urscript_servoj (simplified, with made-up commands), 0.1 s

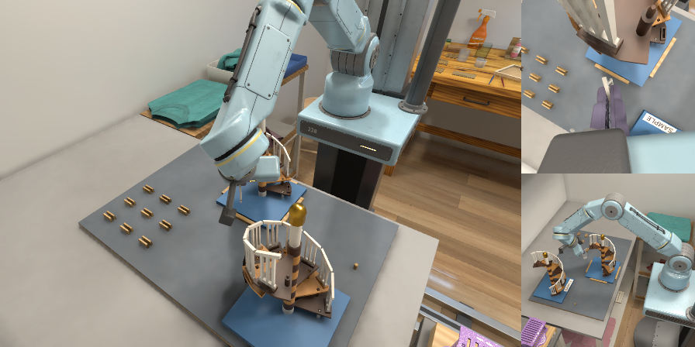R joints 0 52 7 80 -52 93 131, 588 -21 164, -41 -35 -84, -63 78 -1, 3. Torso joints 578. Base. Camera 939 285 566, -63 -45 -64, -57 82 -1
servoj([-0.0012, 0.9001, 0.1262, 1.4006, -0.8997, 1.6238, 2.2807])
rq_move(243)
set_torso([0.578])
set_base([0.000, 0.000, 0.0000])

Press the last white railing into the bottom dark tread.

servoj([-0.0175, 0.8315, 0.1713, 1.5727, -0.8204, 1.5432, 2.4621])
rq_move(255)
set_torso([0.579])
set_base([0.000, 0.000, -0.0001])
